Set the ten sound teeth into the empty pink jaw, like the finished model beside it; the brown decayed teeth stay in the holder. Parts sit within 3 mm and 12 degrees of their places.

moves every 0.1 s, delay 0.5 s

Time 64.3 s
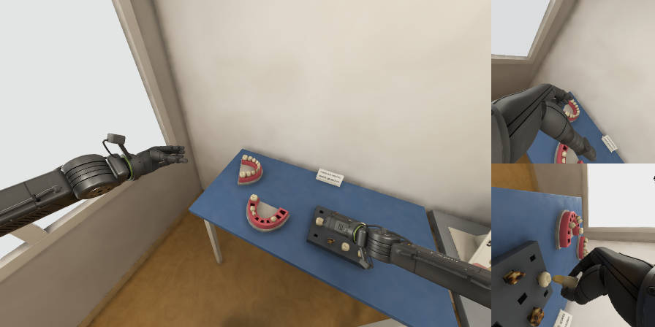C542 R578654335527573563408500539010t513523605i513552606m505538553r492535547l482535543e623580246 L454579344591526532539471413081t513510603i518411604m503411605r489410602l476412586e373564254

R433499511500495501500e466519537
R435499511501495500500e463518535
R440501510501496500500e463518531
R447503508500496500500
R459505506
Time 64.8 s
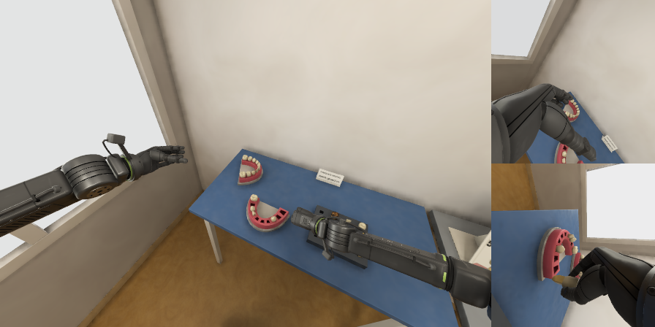C542 R549654340522573565405500532010t513523605i513552606m505538553r492535547l482535543e615590260 L454579344591526532539471413081t513510603i518411604m503411605r489410602l476412586e373564254

R472505504
R485504502
hold
hold
hold
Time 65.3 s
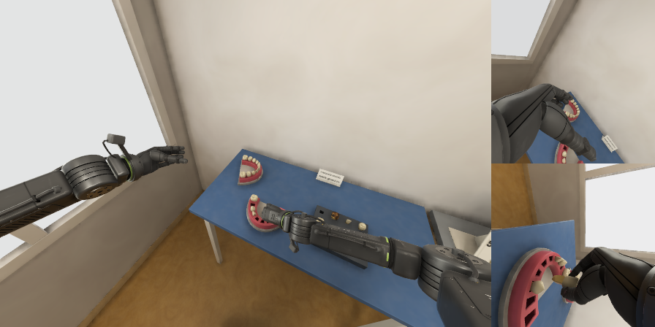C542 R523655345518573566403500526010t513523605i513552606m505538553r492535547l482535543e600598274 L454579344591526532539471413081t513510603i518411604m503411605r489410602l476412586e373564254

hold
hold
hold
hold
hold
hold
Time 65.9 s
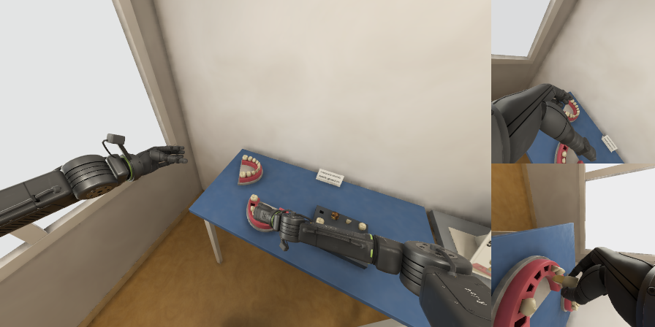C542 R517657346517573566403500525010t513523605i513552606m505538553r492535547l482535543e594600277 L454579344591526532539471413081t513510603i518411604m503411605r489410602l476412586e373564254

R501505499501499499500
R501511499501498498500
R501517499501498497500
R501519499501498497500
R501519499
R501518499
R500516499
R501515498
R501512499t499509498r499501499
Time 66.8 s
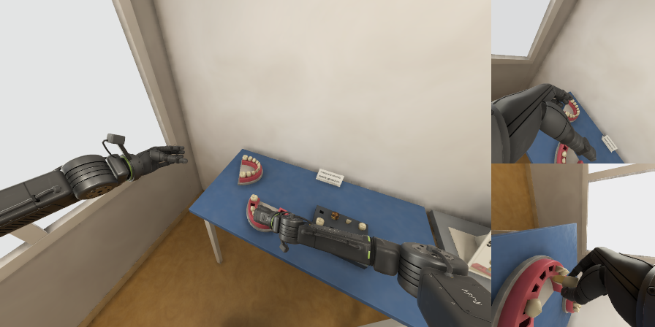C542 R517661346518572567403502523010t513523605i513552606m505538553r492535547l482535543e593601277 L454579344591526532539471413081t513510603i518411604m503411605r489410602l476412586e373564254

R501510499
R500507499
R501504499
R501502499
hold
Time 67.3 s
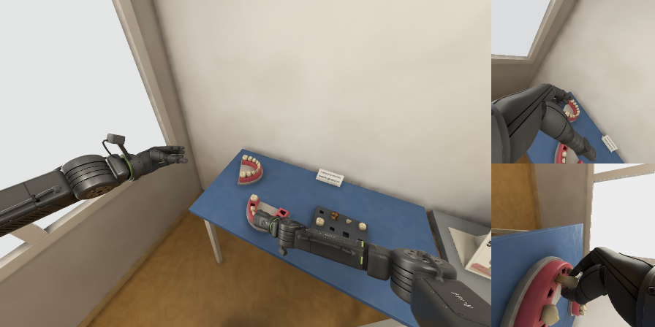C542 R517668346518572567403503523010t513523605i513552606m505538553r492535547l482535543e590605275 L454579344591526532539471413081t513510603i518411604m503411605r489410602l476412586e373564254

hold
hold
R501498499t501508498i501491498
R501496499t501504499i501496499
Rt500499500i500500499
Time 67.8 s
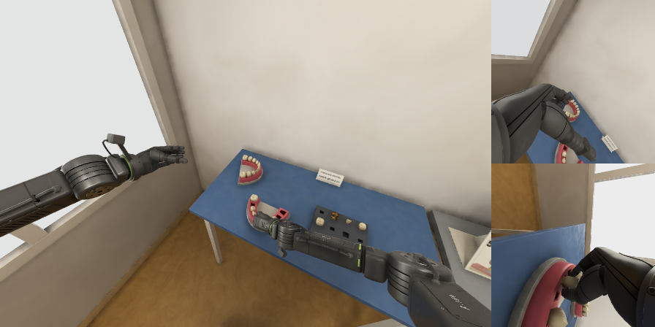C542 R517671346518572567403503523010t512523605i513552606m505538553r491536547l482535543e589607274 L454579344591526532539471413081t513510603i518411604m503411605r489410602l476412586e373564254

Ri500501500
Rt500498500i500502500
Rt500498500i500502500
Rt500496500i500503500
Rt500495500i500507500m500499504r500499504l500500501
Rt500497500m500500505r500499503l500499505
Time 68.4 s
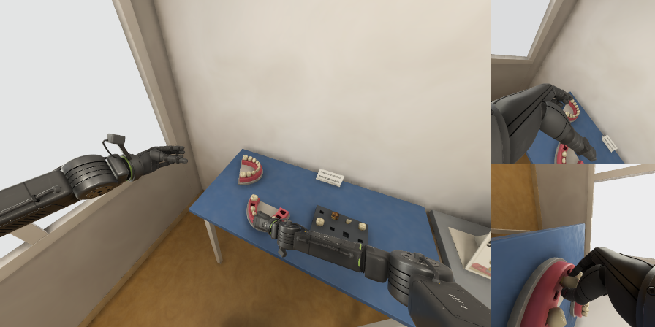C542 R517670346518572567403503523011t512522605i513553606m505538552r491536547l482535543e589607275 L454579344591526532539471413081t513510603i518411604m503411605r489410602l476412586e373564254

Rt501500500m500500505r500498505l500499504
R501498499m500500505r500500503l500499502
R501490499t501495500i500506500m500499504r500501503l500500501
R502481499t500489500i500511500m500499504r500500502l501500501
R512473499500501500500t500489500i500511500r500500502
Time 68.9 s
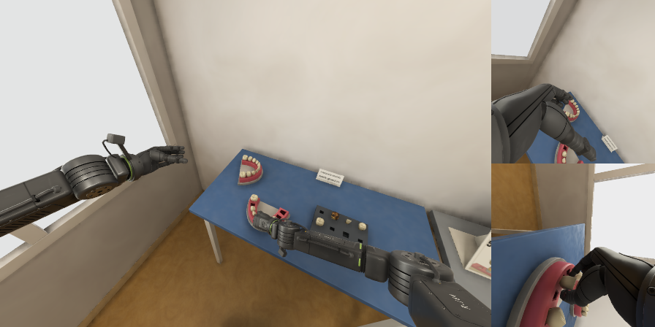C542 R517670346518572567403503523018t512518605i513558606m505538553r491536548l482535543e589606275 L454579344591526532539471413081t513510603i518411604m503411605r489410602l476412586e373564254

R525472499500502499500l500500501
R543478500499503497500r500500501l500500501
R556487500499504496500l500500501e533474491
R564494500498506495500r500499501
R567498500498508494500l501500501
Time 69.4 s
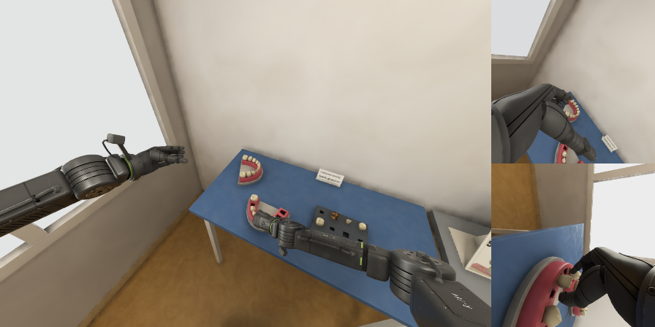C542 R517667346518572567403503523027t513512605i513567606m505537561r491535553l481533548e590605275 L454579344591526532539471413081t513510603i518411604m503411605r489410602l476412586e373564254

R568499500497510492500
R568500500497510492500
R568501500497510492500
R566504500497509492500
R561509500497508493500
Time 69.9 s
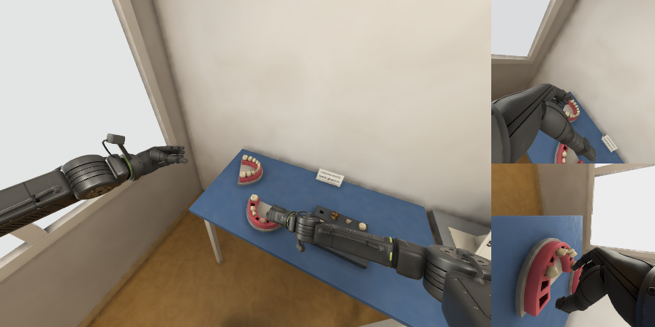C542 R535659346524572566404507527037t513505605i513574606m505536562r491535555l482533549e602596272 L454579344591526532539471413081t513510603i518411604m503411605r489410602l476412586e373564254

R553514500497507494500
R538518500498505496500
R524520500499504497500
R511514499
R504507499
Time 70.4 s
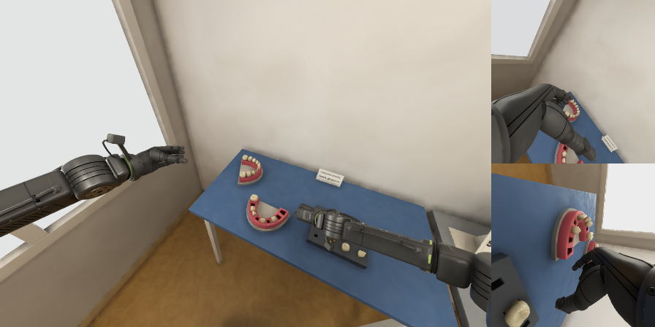C542 R564660346541571558410519540037t513505605i513574606m505536562r491534555l482533550e613587266 L454579344591526532539471413081t513510603i518411604m503411605r489410602l476412586e373564254

R500501499500500500500
hold
hold
R500506499t500502500i500499500
R500512499t500504500i500497500
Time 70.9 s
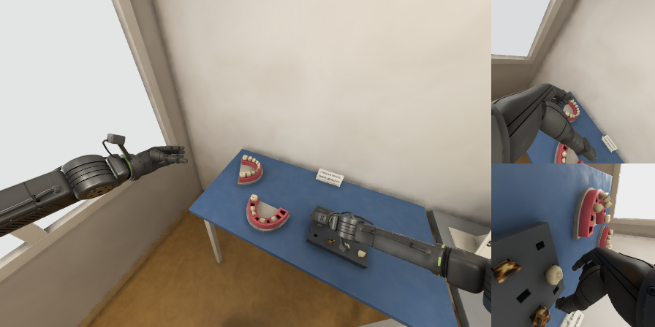C542 R580667347549570552415526546037t513505605i513574606m505536562r491534555l482533550e614588263 L454579344591526532539471413081t513510603i518411604m503411605r489410602l476412586e373564254

R500517499
R499516499t500504500i500497500e493507505
R499512499t500503500i500497500e494505505
R500508499t500504500i500497500e496503504
R500504499t500504500i500496500e497503501
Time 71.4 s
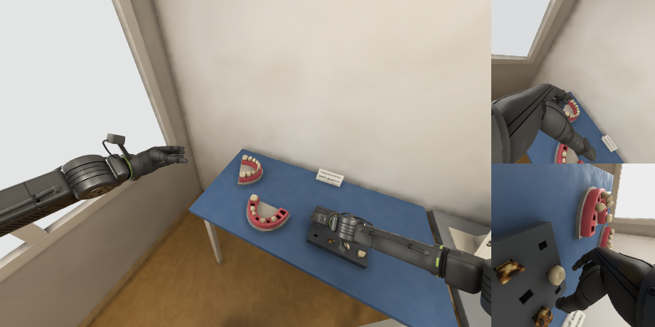C542 R580668347549570552415526546036t513506605i513573606m505536562r491534555l482533550e613588264 L454579344591526532539471413081t513510603i518411604m503411605r489410602l476412586e373564254

Rt500504500i500496500
Rt500504500i500495500
Rt500504500i500495500
Rt500504500i500494500
Rt500504500i500494500
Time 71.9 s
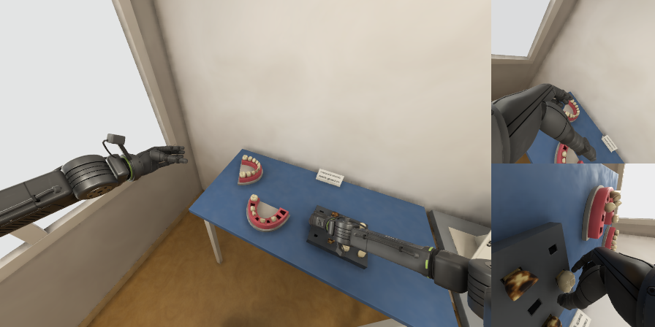C542 R580674347549570552415526546028t513512605i513568606m505536562r491534555l482533550e611591265 L454579344591526532539471413081t513510603i518411604m503411605r489410602l476412586e373564254

Rt500504500i500493500
R500498499t499501499i500497499
R500492499t500505499i501493498m500500499r500500499
R501484499t500510498i501490497m500500497r500500497l500500498
R501476499500499500500
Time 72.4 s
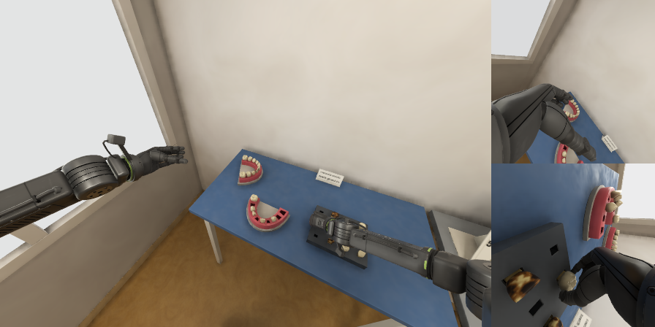C542 R580675347549570552415526546019t513517605i513561606m505536562r491534555l482533550e611592265 L454579344591526532539471413081t513510603i518411604m503411605r489410602l476412586e373564254

R500471499500497500500m500500497
R497470499500491500500m500500497r500500498l501500498
R494472500500485500500r500500498
R489474501500479500500m500500497r500500498l501500498
R483476503500477500500
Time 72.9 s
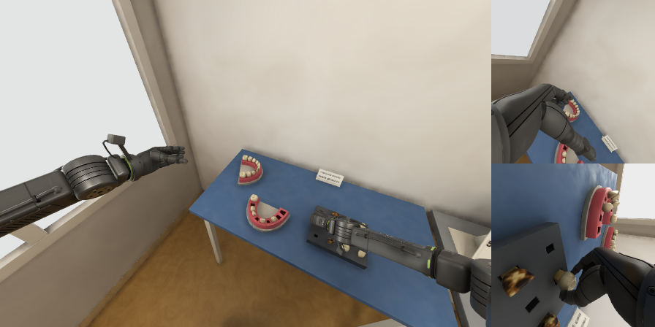C542 R580672347549570552415526546017t513518604i513558605m505536561r491534554l482533549e611591264 L454579344591526532539471413081t513510603i518411604m503411605r489410602l476412586e373564254

R479479504500476500500m500500497r500500498l500500498
R475483505500475500500
R472488506500475500500
R471491507500475500500m500501499r500501498l500501499
R471495508500476500500
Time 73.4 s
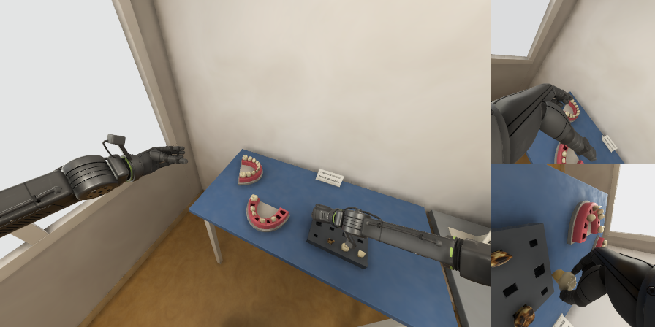C542 R577660347539570561408526529016t513518604i513558605m506537556r492534551l483533546e616581265 L454579344591526532539471413081t513510603i518411604m503411605r489410602l476412586e373564254

R471497508500476500500
R471499507499476500500e464482535 Le500500501
R470499507499475499500e468493527 Le500500501
R472501506499475499500e471500522
R474502505499476500500e474506518
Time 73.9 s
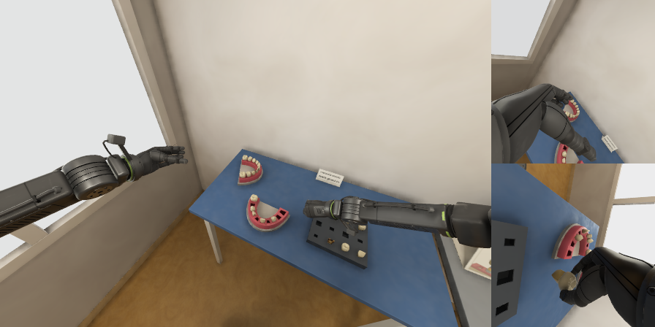C542 R565654350514569571404526494017t513518604i513558605m506537553r492534548l482534544e612565277 L454579344591526532539471413081t513510603i518411604m503411605r489410602l476412586e373564254

R477503505500476500500e477512515
R479502505500476500500e480516512
R484503504500475500500e482519509
R487503504500476500500e482521508
R491504502500480500500e484521507
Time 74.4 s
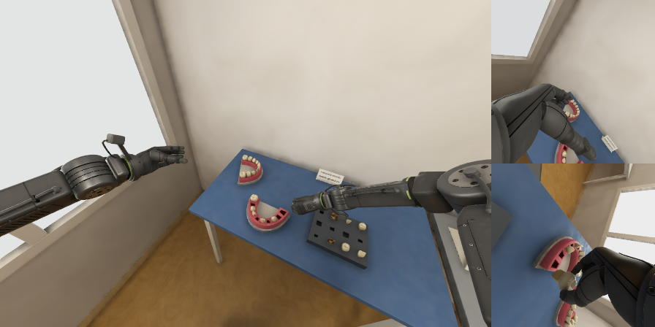C542 R552654354488569571412526460017t513518604i513558605m506538553r492534548l482534544e598558291 L454579344591526532539471413081t513510603i518411604m503411605r489410602l476412586e373563253

R494504502500486500500e487518504
R497502500500492500500
hold
hold
hold
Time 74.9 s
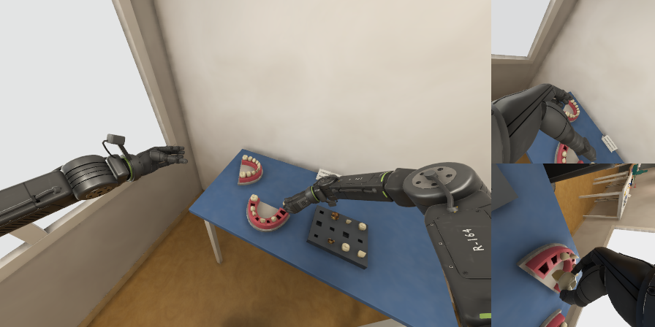C542 R543655356464570562432526431017t513518604i513558605m506538553r492534548l482534544e589564296 L454579344591526532539471413081t513510603i518411604m503411605r489410602l476412586e373564253

R500505498502500500500
R500510498
R500516498503501499500e500518497
R500518498503501499500e500519495
R501519498e499523495
R501517499e496523496
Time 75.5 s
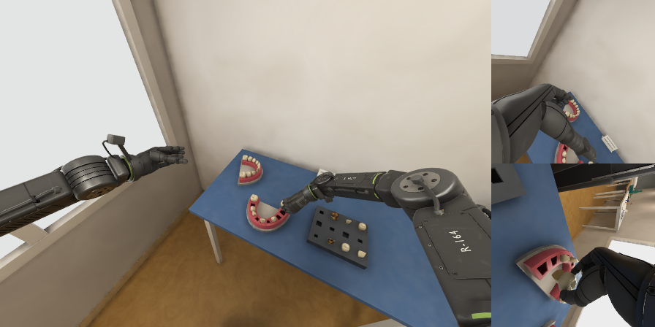C542 R542656357458570558440526425017t513518604i513558605m506538553r492534548l482534544e586568297 L454579344591526532539471413081t513510603i518411604m503411605r489410602l476412586e373564253

R501516499e495521495
R500514499e493518497
R500512498e493514498
R500509499e493511499
R501506498
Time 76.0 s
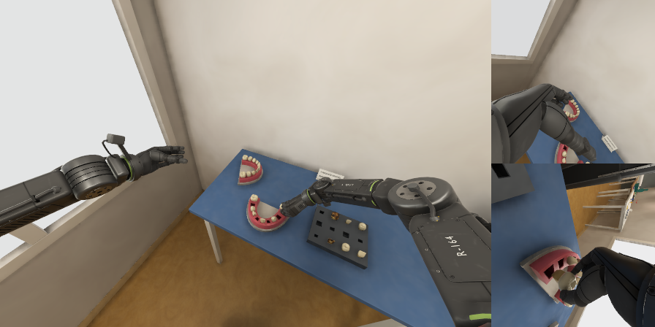C542 R541662357459568560439529426017t513518604i513558605m506538553r492534548l482534544e586574296 L454579344591526532539471413081t513510603i518411604m503411605r489410602l476412586e373563253

R501504499
hold
hold
hold
R500496499i501493499r500501499l500501499
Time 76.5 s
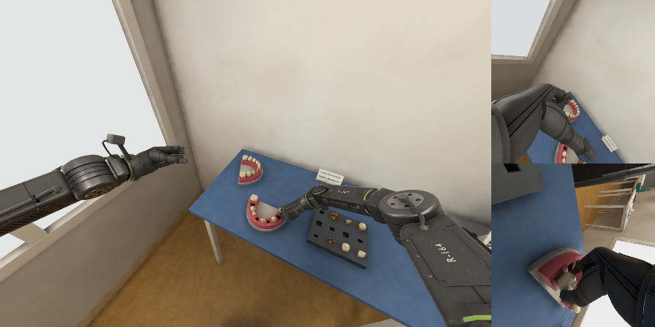C542 R541669357459568560439529426017t513518604i513558605m506538553r492534548l482534544e584581295 L454579344591526532539471413081t513510603i518411604m503411605r489410602l476412586e373564253

R500494499t500504500i500497500
Rt500499500i500501500r500499500l500500501
R501497498t500498500r500499501l500499501
Rt500498500i500501500
Rt500498500i500502500
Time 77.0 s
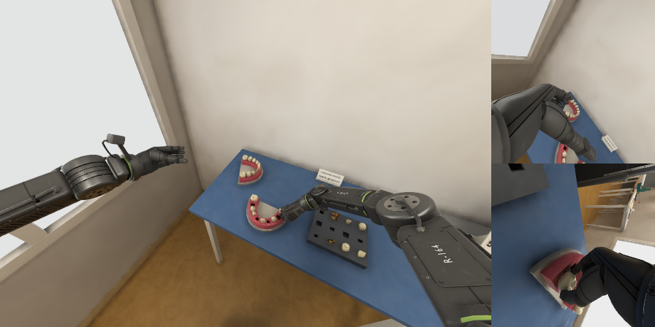C542 R541670357459568561439529426017t513518604i513558605m506538553r492534548l482534544e584582295 L454579344591526532539471413081t513510603i518411604m503411605r489410602l476412586e373564253

Rt500496500i500505500
Rt500495500i500507500m500499504r500500503l500500501
Rm500499506r500499503l501498503
Rt500498500m500499506r500500506l501499504
Rm500500505r500500504
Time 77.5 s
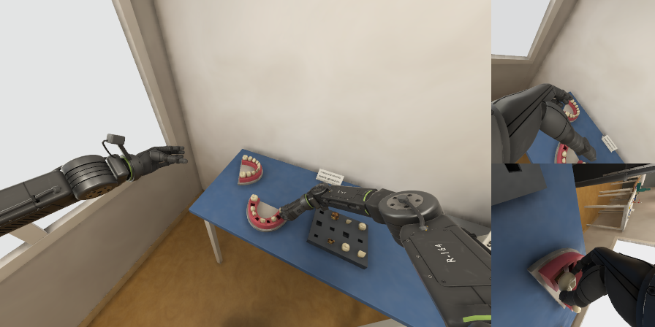C542 R541669357459568561439529426020t513516605i512560605m506538553r492534548l481534544e585581295 L454579344591526532539471413081t513510603i518411604m503411605r489410602l476412586e373564253

R500497499t500499500i500502500l500500503
R500491499t500496500i500505500r500500502
R501483498500501500500m500500501
R503480498500506500500l500500501
R507482496499512501500
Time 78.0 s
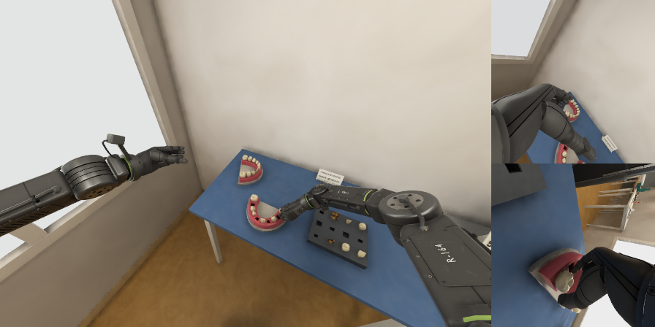C542 R542669357459568561439529426028t513511605i512567606m506536559r492533552l482533547e585581295 L454579344591526532539471413081t513510603i518411604m503411605r489410602l476412586e373564253

R511486496499518501500
R515488495498521502500
R518491495499523502500
R520493494499524502500
R523495494499524502500
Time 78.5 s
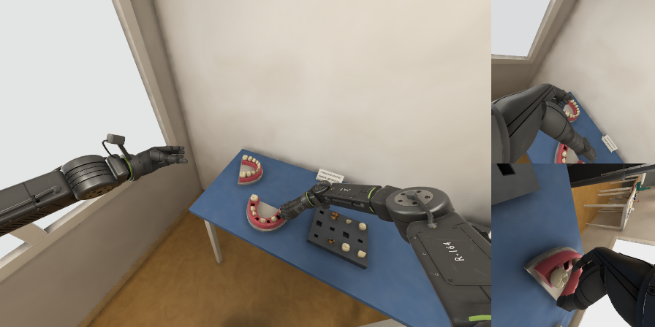C542 R542665357460568561438529427033t513508605i512571606m506536562r492534555l482533550e588577294 L454579344591526532539471413081t513510603i518411604m503411605r489410602l476412586e373563253

R524496493499524503500
R526498493499524503500
R526499493499525503500
R526499494499525502500
R526499494500525502500
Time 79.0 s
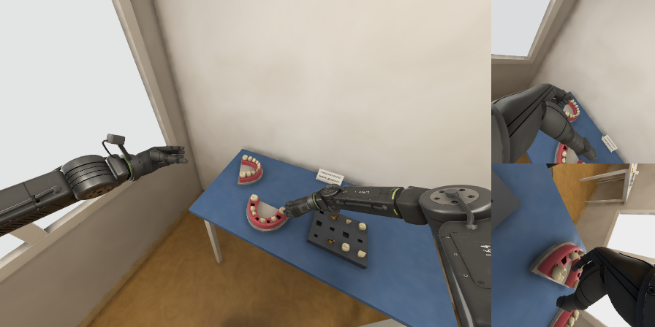C542 R548660355479569570418527449034t513507605i512572606m506536562r492534556l482533550e598571290 L454579344591526532539471413081t513510603i518411604m503411605r489410602l476412586e373564253

R527499495500524502500
R527500494500524503500
R527499495500524503500
R526499494501524503500
R526499495501524502500
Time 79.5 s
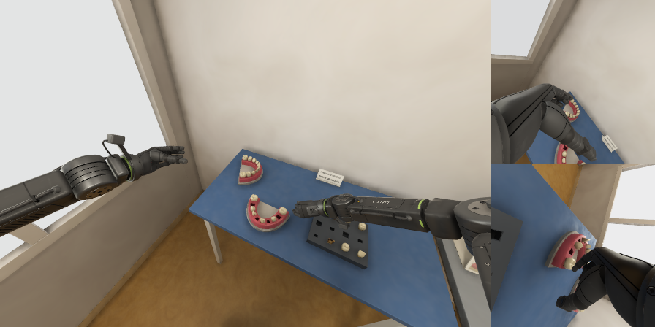C542 R560659353502570572404522482034t513507605i512572606m506536562r492534556l482533550e607570282 L454579344591526532539471413081t513510603i518411604m503411605r489410602l476412586e373564254

R526500494501524502500
R527499495501524502500
R526499495501525502500
R527499495502525502500
R527500495502525502500
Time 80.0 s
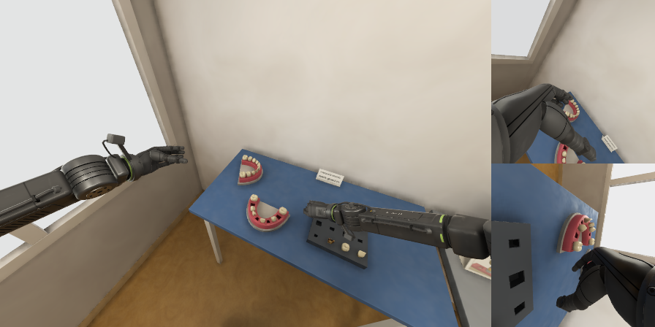C542 R572659351525570566403519517034t513507605i512572606m506536562r492534556l482533550e613572274 L454579344591526532539471413081t513510603i518411604m503411605r489410602l476412586e373564254

R527500495502524502500
R526500496502524502500
R527499496502524501500
R527499496502524501500
R527499496502525501500
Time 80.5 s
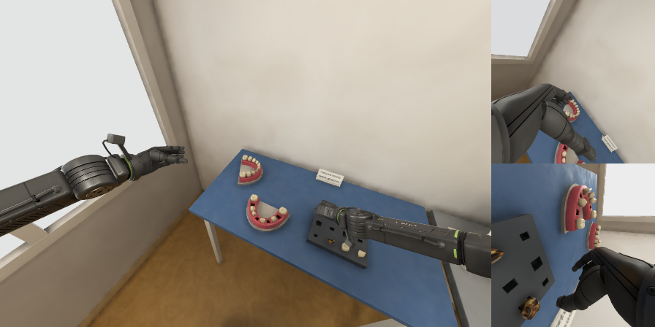C542 R584659349545571554415515551034t513507605i512572606m506536562r492534556l482533550e616576267 L454579344591526532539471413081t513510603i518411604m503411605r489410602l476412586e373564254

R527500495502525501500
R527499496502525501500
R527499496502524501500
R527500496502524501500e496503506
R527501496503524500500e495504507
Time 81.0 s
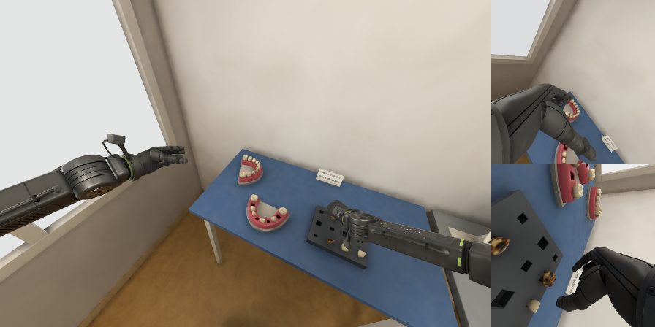C542 R596659347560571537438511578034t513507605i512572606m506536562r492534556l482533550e617579263 L454579344591526532539471413081t513510603i518411604m503411605r489410602l476412586e373564254

R527503496503524500500e493505509
R525505496503524500500
R523507496502525500500
R521508497502525500500
R518509498502525499500
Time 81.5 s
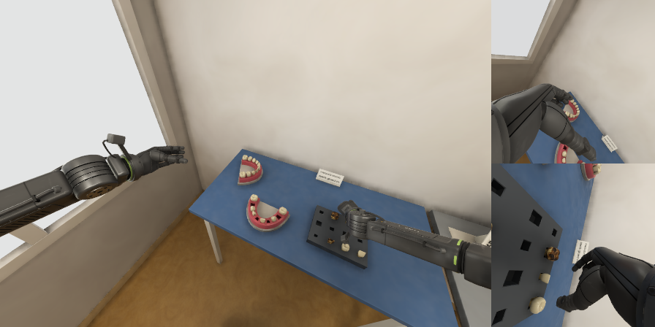C542 R608659345568572515470508595034t513507605i512572606m506536562r492534556l482533550e616581263 L454579344591526532539471413081t513510603i518411604m503411605r489410602l476412586e373564254

R515509499503524499500
R511510499503524499500
R508509499503523499500
R505509499502520499500
R502507500501515499500
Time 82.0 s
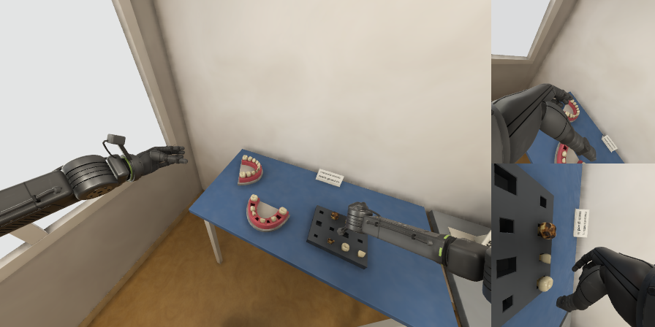C542 R619662343569572493506504600034t513507605i512572606m506536562r492534556l482533550e613584267 L454579344591526532539471413081t513510603i518411604m503411605r489410602l476412586e373564254

R501505500501509500500
hold
hold
hold
hold
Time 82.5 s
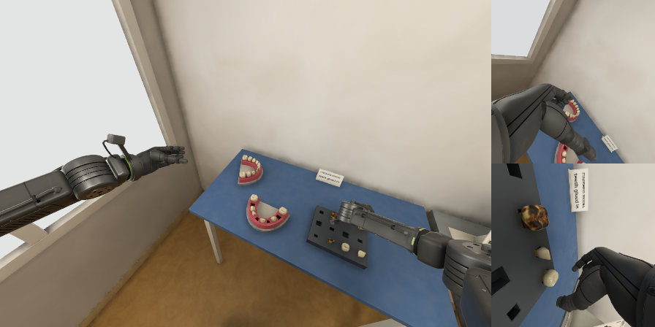C542 R624666342563572472540500592034t513507605i512572606m506536562r492534556l482533550e605590273 L454579344591526532539471413081t513510603i518411604m503411605r489410602l476412586e373564254

hold
R499499499
hold
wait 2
R500506498t500503500i500498500
R500513498t500505500i500496500
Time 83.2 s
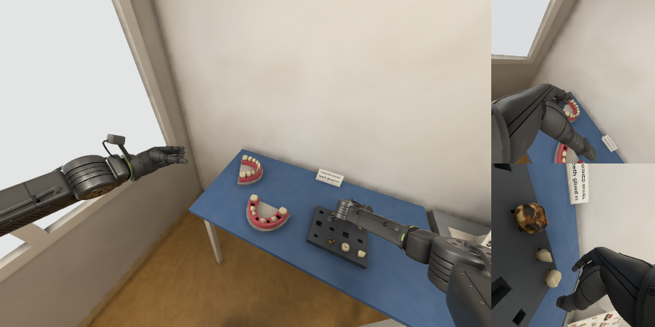C542 R624668343561572467547500588034t513507605i512572606m506536562r492534556l482533550e602592275 L454579344591526532539471413081t513510603i518411604m503411605r489410602l476412586e373564254

R500517498
R501516499t500504500i500496500
R501512499t500504500i500495500
R500508499500499500500i500495500
R500505499t500504500i500494500
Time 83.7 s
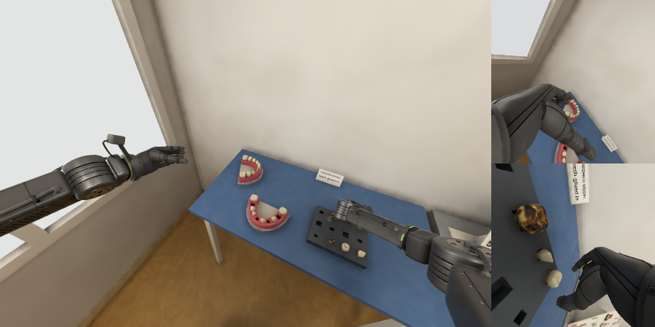C542 R624669342561572467547500588032t513509605i512571606m506536562r492534556l482533550e602592275 L454579344591526532539471413081t513510603i518411604m503411605r489410602l476412586e373564254

Rt500504500i500494500
R500501499500500500500t500504500i500494500
Rt500505500i500494500
Rt500505500i501494500
Rt500501499i501497499
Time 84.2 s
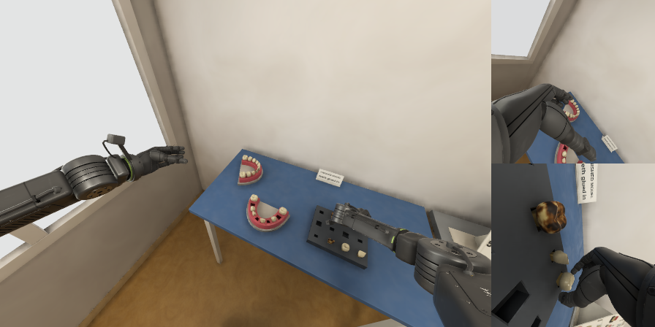C542 R624675342561572467547500588023t513515605i512563606m506536562r492534556l482533550e598596276 L454579344591526532539471413081t513510603i518411604m503411605r489410602l476412586e373564254

Rt500505499i501493498m500500499r500500499l500500499
R500498498t501510498i501489497m500500497r500500497l501500498
R500491498
R500483499m500500497l501500498e510489500
R499473499500499500500t500509498m500500497r500500498l500500498
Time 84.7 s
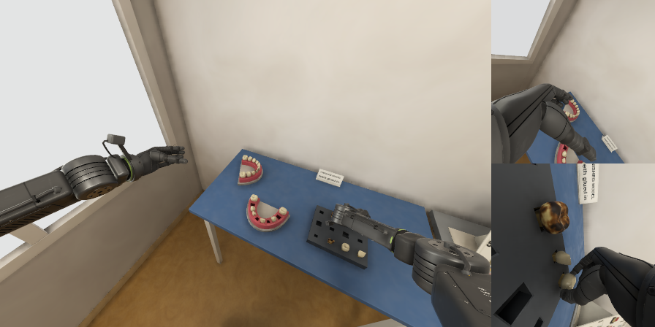C542 R624675342561572468547500588015t513519605i513558606m506536562r492534556l482533550e598596277 L454579344591526532539471413081t513510603i518411604m503411605r489410602l476412586e373564254

R497465499500498500500r500500498l500500498
R489461500500493500500m500500497r500500498l500500498
R479460503500488500500
R466466505500482500500m500500497r500500498l500501498
R456474507499478500500
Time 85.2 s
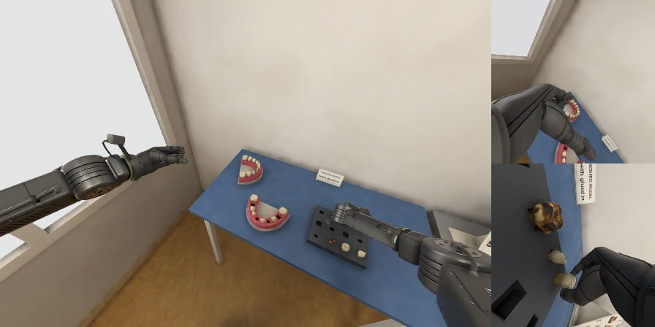C542 R624672342561572468547500588014t513520605i512556605m506536559r492534553l483533548e599595276 L454579344591526532539471413081t513510603i518411604m503411605r489410602l476412586e373563253

R449485508500476500500e502493502
R446493509500476499500m500501499r500501498l500501499e497497506
R444498509500476500500e494500508
R444500509500476500500e492503508
R445499509500475500500e492502508
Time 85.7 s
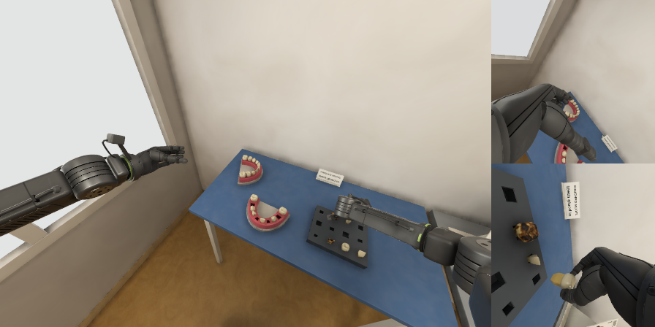C542 R616657344566572478532500595014t513520605i512556605m506537554r492533550l482534545e608586273 L454579344591526532539471413081t513510603i518411604m503411605r489410602l476412586e372564254

R446499508500475500500r499501499l500500499
R446500508500475500500
R446500508500476500500
R445500509500476501500
R446500509500475501500e486501514
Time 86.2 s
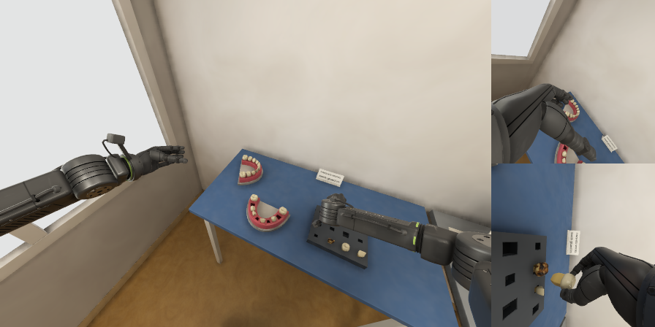C542 R593654349570571502497500600015t513520605i512556605m506537553r492534548l482535543e608585274 L454579344591526532539471413081t513510603i518411604m503411605r489410602l476412586e373564254

R446499509500475501500
R446499509500475500500
R447499509500475500500
R447500509500475500500
R447500509500475501500e481498516
